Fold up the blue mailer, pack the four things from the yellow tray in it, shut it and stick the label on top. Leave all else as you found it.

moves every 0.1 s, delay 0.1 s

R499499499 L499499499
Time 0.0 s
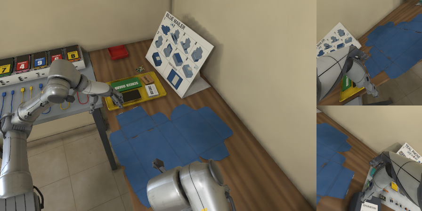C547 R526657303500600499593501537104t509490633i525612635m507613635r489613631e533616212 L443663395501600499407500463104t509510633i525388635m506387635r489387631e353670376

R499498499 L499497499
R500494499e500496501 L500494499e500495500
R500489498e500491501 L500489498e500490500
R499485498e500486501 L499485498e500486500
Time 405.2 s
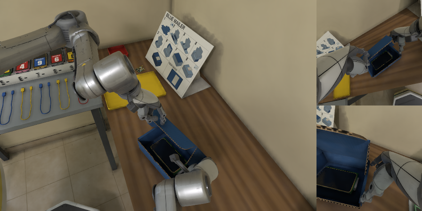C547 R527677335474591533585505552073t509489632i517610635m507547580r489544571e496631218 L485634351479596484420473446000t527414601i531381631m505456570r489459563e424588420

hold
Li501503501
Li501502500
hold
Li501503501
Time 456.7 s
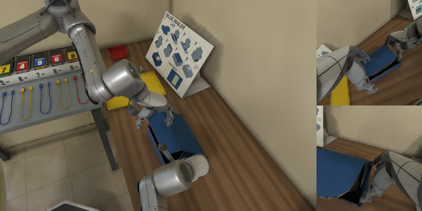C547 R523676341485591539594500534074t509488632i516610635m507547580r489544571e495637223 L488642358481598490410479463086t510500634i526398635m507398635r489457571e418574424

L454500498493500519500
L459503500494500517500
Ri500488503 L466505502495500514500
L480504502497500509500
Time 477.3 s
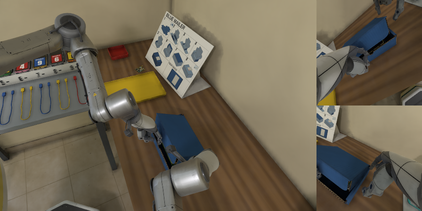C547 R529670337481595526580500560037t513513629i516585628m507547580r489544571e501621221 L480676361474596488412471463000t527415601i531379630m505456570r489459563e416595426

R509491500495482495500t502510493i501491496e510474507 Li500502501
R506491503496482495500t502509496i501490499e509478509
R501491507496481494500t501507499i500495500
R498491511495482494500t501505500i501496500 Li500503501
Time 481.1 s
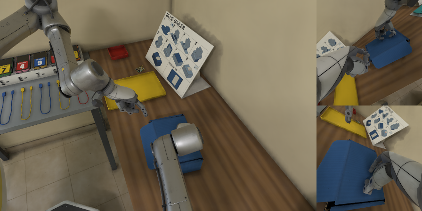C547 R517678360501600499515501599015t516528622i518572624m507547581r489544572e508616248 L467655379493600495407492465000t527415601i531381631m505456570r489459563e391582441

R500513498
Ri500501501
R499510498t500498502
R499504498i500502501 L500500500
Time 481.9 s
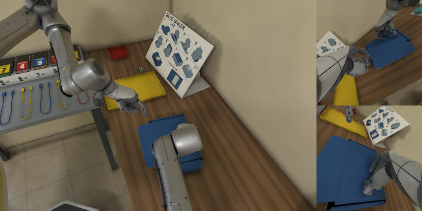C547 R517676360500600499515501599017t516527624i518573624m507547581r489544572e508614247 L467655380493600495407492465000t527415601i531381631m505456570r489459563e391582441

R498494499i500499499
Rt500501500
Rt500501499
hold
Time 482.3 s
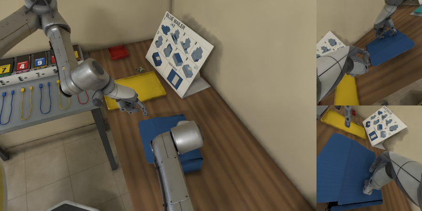C547 R517674360500600499515501599016t516527624i518573624m507547581r489544572e508613247 L467655379493600495407492465000t527415601i531381631m505456570r489459563e391582441

Rt500501499
R500499499t500501499 L499499498
Rt500501499 L498499498
Rt500501499
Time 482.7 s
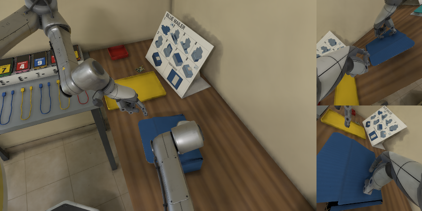C547 R517674360500600499515501599015t516529622i518573624m507547581r489544572e508613247 L467655379493600495407492465000t527415601i531381631m505456570r489459563e391582441

L499500499
Rt500501500
hold
Rt499496500i499503500 L499500493500501502500
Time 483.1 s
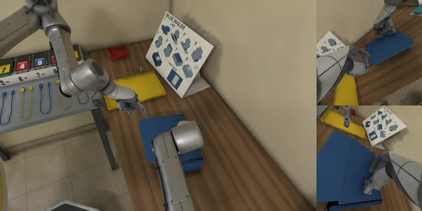C547 R517674360500600499515501599014t516529622i518573624m507547581r489544572e508613247 L467655379493600495407492465000t527415601i531381631m505456570r489459563e392582441

Rt499491500i499507500 L500503482499503505500
Rt498486500i499510500 L501505472498506508500
Rt497483504i499511504 L501507466497507510500
R500496496501502500500t496477507i500510507 L500510470497506509500
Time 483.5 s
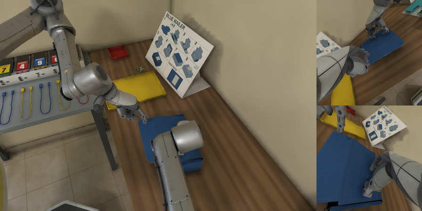C547 R517674360500600499515501599031t514517622i516583625m507547581r489544572e508613247 L467658369482598494406481472000t527415601i531381631m505456570r489459563e401582437

R502488492501504501500t496479508i500509509 L500516482497503507500
R505486485501508502500t497484505i500506507 L499515492498501505500
R508491478502514504500t497485501i500508504 L499507498
R511496473502517504500t499495502i500512502
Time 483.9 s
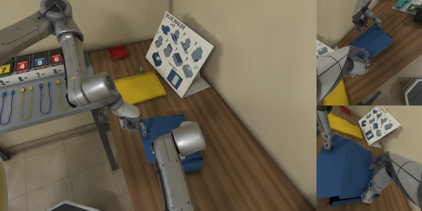C547 R520670354497600501527500596060t510495631i516594635m507547581r489544572e508612240 L467663364474596492407473475000t527415601i531381631m505456570r489459563e406584434

R511497471502518505500t500500503i500511501
R512497471502518505500t500500503i500509501
R512498471502518504500t499498501i500509499
R510498474502518504500
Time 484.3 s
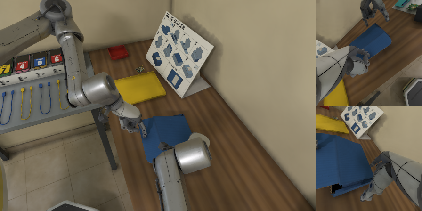C547 R525669342491599506552499586071t509491633i516609635m507547581r489544572e505615228 L467663364474596492407473475000t527415601i531381631m505456570r489459563e406584434

R507498477503518505500e494503481 Li499501500
R502500483504517505500
R498502490505517504500
R494504495505517504500
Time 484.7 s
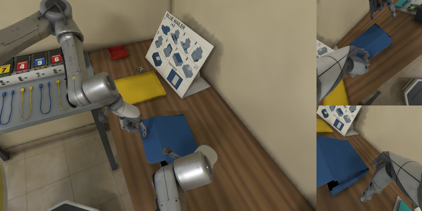C547 R526669335487598515572499569073t509490633i516612634m507547581r489544572e502618221 L467663364474596492407473475000t527415601i531382631m505456570r489459563e406584434

R492504498506517504500
R491504500506517505500
R490504501506517504500
R489504503506517504500 Li501499499
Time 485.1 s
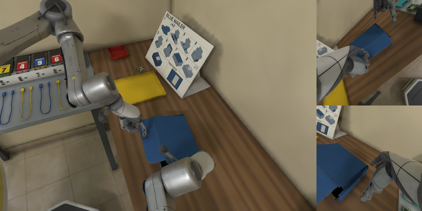C547 R523670336485595527587499549073t509490633i516612634m507547581r489544572e499627220 L467663364474596492407473475000t527415601i530382631m505456570r489459563e406584434

R490504505506517504500
R490505509506517504500 L498503500500500501500
R490506512505516503500e494523517 L498510500499500503500i500501500
R492509510504512502500e495518516 L498516500499500504500
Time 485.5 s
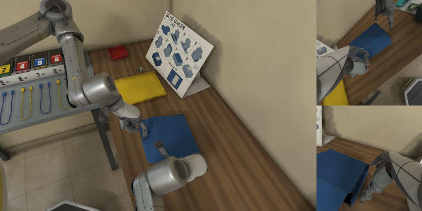C547 R520672339488591539597501526073t509490633i516612634m507547581r489544572e495637224 L466665364472596491408471475000t527415601i531381630m505456570r489459563e406585434

R495512506 L499517500499501505500i500502501
R497513503500502500500 L499515500499501504500i500502501e505506497
R498513502 L500513500499500503500i500502501e505506496
R498511501 L502510501499500502500i500501501e504505498
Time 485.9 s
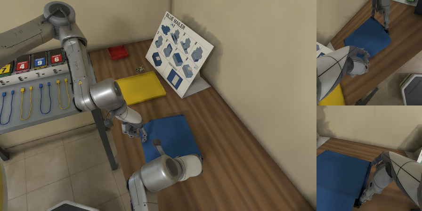C547 R519676341490591541598502520075t509489633i517613634m507547581r489544572e494641226 L466671364467594490409465476000t527415601i531383631m505456570r489459563e408588433

L503508501499500502500i500500501
R498510501 L504506502i500498500
Ri499499500 L506503503500500501500i500497499
L506502502
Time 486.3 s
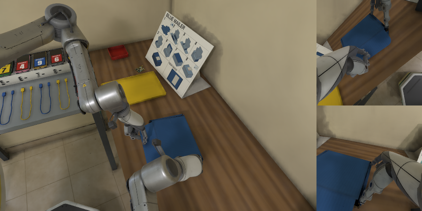C547 R519677341490591541598502520075t509489633i517613634m507547581r489544572e494641226 L468674364464593489410463477000t527415601i531385632m505456570r489459563e410590432

Rt500502501i499498501 L505501502i500496499
L502495501i500494498
Rt500503501 L497485499500499501500
L496474499499500503500i500495498
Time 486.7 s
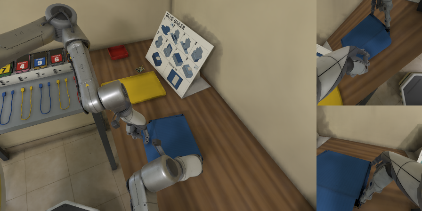C547 R519676341490591541598502520075t509488633i517613634m507547581r489544572e494641226 L468671364464593489410462476000t527415601i531381631m505456570r489459563e410588432

R497510501 L500464500499500504500i501496498
Rt500504501i499498500 L506458501499500505500
L511457503499500506500
L516458504498500507500i500501500e507467489
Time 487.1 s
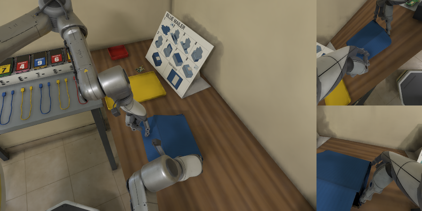C547 R519676341490591541598502521075t509488633i517613634m507547581r489544572e494641226 L470655365458590488413456477000t527415601i532377630m505457570r489459563e410576430

Ri499497501 L520460506498500508500i500502501e510473487
Ri499495501 L518464505498500507500i499503501e510478487
Rt501505502i499493502 L510470503499500506500i500503501e506483491
Ri499492502 L498479501499500504500
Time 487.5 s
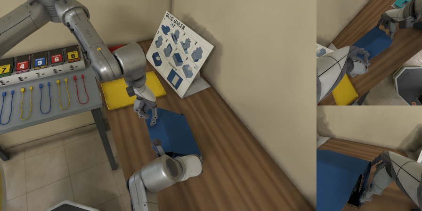C547 R519677341490591541598502520076t508488632i516613634m507547581r489544572e494641226 L477640366449585485418447478000t527415601i531381631m505457570r489459563e413566426

Rt501506502i499491503 L487491498499500503500
Rt501506502i499489503 L482498497499500503500
Ri499488503 L480501497
Rt501507502i500488503 L485501498500500502500
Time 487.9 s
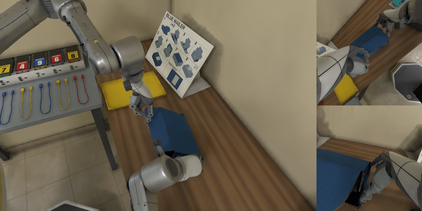C547 R519676341490591541598501520074t509488633i516611635m507547581r489544572e494641226 L470638365446583484420444478000t527415601i531381631m505456570r489459563e411564427

Ri500488503 L492500499
Ri500487503
Rt501508502
hold
hold
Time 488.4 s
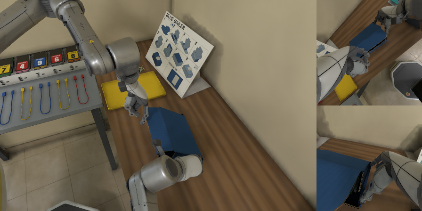C547 R519676341490591541598501520075t508488632i517610635m507547581r489544572e494641226 L468638365445582485421443478000t527415601i531381631m505457570r489459563e410564427

Rt501509503
L500501502
Rt501510503
hold
Rt501510503
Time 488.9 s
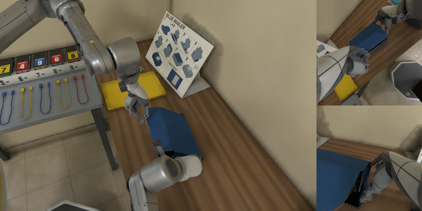C547 R519676341490591541598501520074t509489633i517610635m507547581r489544572e494641226 L468638365445582484421443478000t527415601i531381631m505457570r489459563e410564428

hold
Rt501510503
L502503501499500503500
L504507501498500505500
Rt501510503 L507508502499500504500
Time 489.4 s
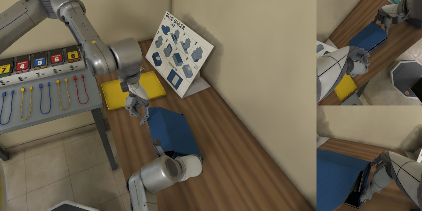C547 R519676341490591541598501520073t509489633i517610635m507547581r489544572e494641226 L469640365442580483423440479000t527415601i531381631m505457570r489459563e412566427

L507506503
L505506502
Rt501511503 L503508501
L503511501500500499500
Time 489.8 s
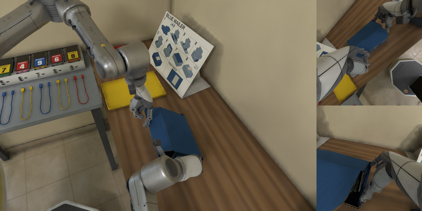C547 R519676341490591541598501520073t509489633i517610635m507547581r489544572e494641226 L472643365441579484424439479000t527415601i531383632m505457570r489459563e414568426

L503513501500500498500
L504515501501500496500i500496499
L504517501501500495500
L505519502501500494500i500494498
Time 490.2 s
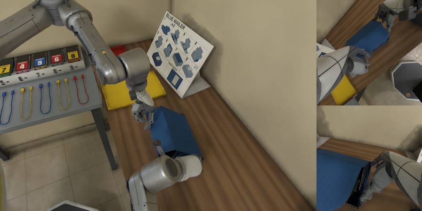C547 R519676341490591541598501520073t509490633i517610635m507547581r489544572e494641226 L473649366445582484421442479000t527415601i530385633m505457570r489459563e415572426

L505520502502500493500i501494498
L506520502502500492500i501493497e500510502
Rt502511503 L506521502502500491500i501493497
Ri499487503 L507521503502500491500i501493497
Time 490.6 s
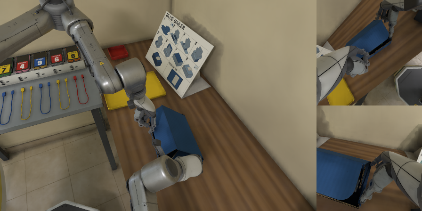C547 R519676341490591541598501520073t509490633i517610635m507547581r489544572e494641226 L476658366454588487415452477000t527415601i530383632m505457570r489459563e414576427

L507520503501500493500i501493497
L505513503501500496500
Li502494498
Ri499488502
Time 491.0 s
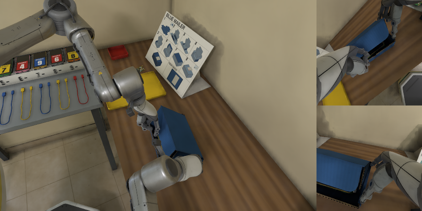C547 R519676341490591541598501520073t509490633i516610635m507547581r489544572e494641226 L478663367459591489412458477000t527415601i531380631m505457570r489459563e414581428

hold
Ri500489502 L500502500i501497498
L502509501500500497500
Ri500487503 L504516501501500494500i501497498
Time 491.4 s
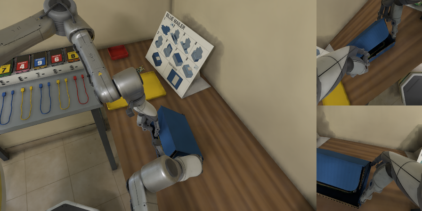C547 R519676341490591541598501520073t509490633i516610635m507547581r489544572e494641226 L479665367461591489412459477000t527415601i531380631m505457570r489459563e414582428

Rt502511503 L503519501502500493500
L501520501501500493500i501497499
L499518500501500494500
L498516500501500495500i500498499
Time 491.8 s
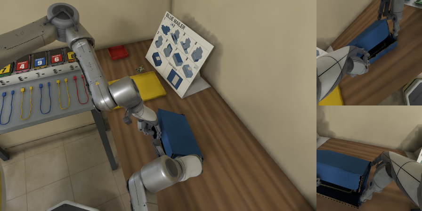C547 R519676341490591541598501520073t509490633i516610635m507547581r489544572e494641226 L480673367470595491408469476000t527415601i532380631m505457570r489459563e413589429

L499511500
hold
Li500498499
hold
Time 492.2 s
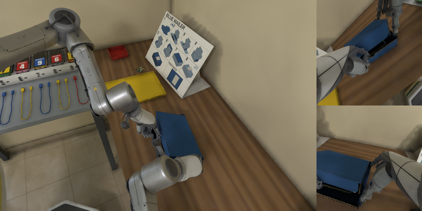C547 R519676341490591541598501520072t509490633i516610635m507547581r489544572e494641226 L480676367473596491407471476000t527415601i531381631m505457570r489459563e412592430

R497509501t501508502i500488503
R499500498t501506501i500491501
R501490495499498500500t501505501i500493501
R504484494498493498500t501505500 Li500497499
R507482492496487497500t500503499i500498499
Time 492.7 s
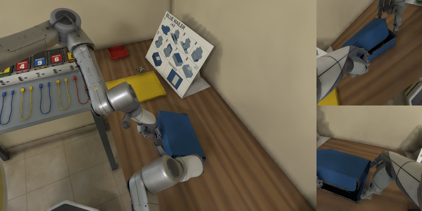C547 R520673340489591539597501524063t510496634i516602636m507547581r489544572e495638224 L480676368472596491407471476000t527415601i531379630m505457570r489459563e412592430

R508486491495482497500t501503500
R509488492495481497500t501504500i500497500 Li500501501
R509490493494481496500t501506500i500495500
R509490494494481496500t501505500i500494500 Li500502501
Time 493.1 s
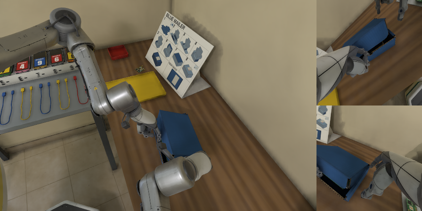C547 R524669336485595528587499549055t511501634i516599636m507547581r489544572e499626220 L480676367472596491407471476000t527415601i531379630m505457570r489459563e412592430

R506490496494481496500t501505500e510470498 Li500503501
R503489500495481496500t501505499i500495496
R499489506495481495500t501505498i500495495
R494488510495482494500t501505496i500496495 Li501502500
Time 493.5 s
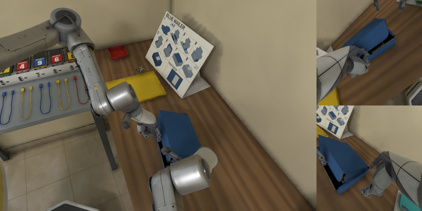C547 R525665335485598516570499572044t512508633i516590632m507547581r489544572e503615220 L480676367472596491407471475000t527415601i531379631m505457570r489459563e412592430

R489488515495482494500t501505495i500496495
R485488519495482494500t501504495i500495495 Li501503501
R483489522495482493500t501504495i500495495
R483491524495482493500t501505495i500496496 Li501504501
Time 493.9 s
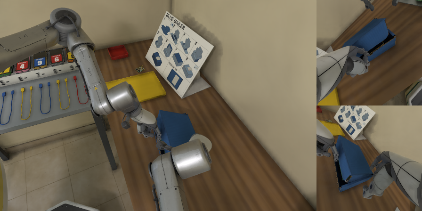C547 R521661342492600505548499587035t513514627i516584626m507547581r489544572e506609228 L480676367472596491407471475000t527415601i531379630m505457570r489459563e412592430

R483498526496484494500t501504496i500496498 Li500504501
R483504527498487496500t501503497i501496499
R484509525499490497500i501495500 Li500504502
R485510522499492497500t500502499i500495500 L498500500
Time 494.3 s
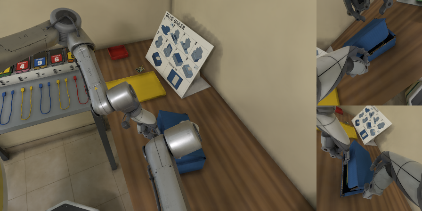C547 R514662353498600500530501595029t514518622i517579623m507547581r489544572e508610239 L480676367472596491407471476000t527415601i531380630m505457570r489459563e412592430

R488511513t500503500i500495500 L496502500501500496500e497502502
R491510503500498499500t501504500i501495500 L495504500502500492500
R493509498t501504500i501495500 L494505499503500490500i499504501
R494508498t501504500i501495500 L495505498503500490500
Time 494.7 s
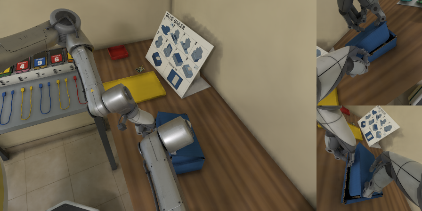C547 R511666356500600499525501597021t515522621i518573624m507547581r489544572e508613243 L479677368482598494405481475000t527415601i532383632m505457570r489459563e410595431

R495509499t500504501i500495500 L496502498502500491500
R495511499t500504501i500495500e498507500 L497499499502500492500i500499500
R494514498i500495500e498508500 L498495499502501493500
R494515498t500503502i500495500e497511499 L498492499501501493500
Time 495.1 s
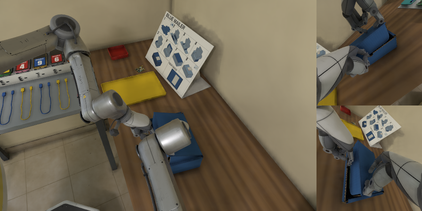C547 R509668356500600499525501597015t516526620i518567624m507547580r489544572e508614243 L478679367491600497404491474000t527415601i529389634m505457570r489459563e407600433

R496514498i500495500e497511499 L499492499i502492497
Ri500495500e498508500 Li503490496
Rt500503502 Li504488496
Ri500495500 Li504488495
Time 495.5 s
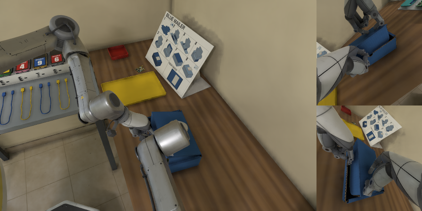C547 R509669356500600499525501597013t516526620i519564623m507547580r489544572e508614243 L477679367492600497404492475000t527415601i529390634m505457570r489459563e407600433

Li504487495
R496512500500501500500t500503502i500497501 L501494501500501497500i504486494
R498504503t501504501i501496500 L498502504500502500500
R497501505i501495500 L498504505499503502500
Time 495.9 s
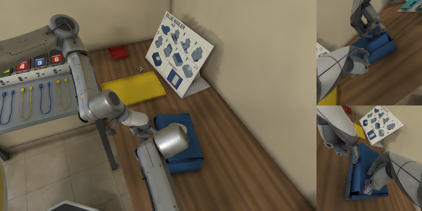C547 R508672356500600499526501597007t516530622i519559624m507547580r489544572e507616243 L478678368494600497403493476000t527415601i533379629m505457570r489459563e406599434

R498501505t501504500 L499503506499504503500i500496499
R499501503t501505500 L500501507498506505500i499496499
R499500501 L501499508498508507500i498498499
Rt501504500 L501498509499509507500i497500500
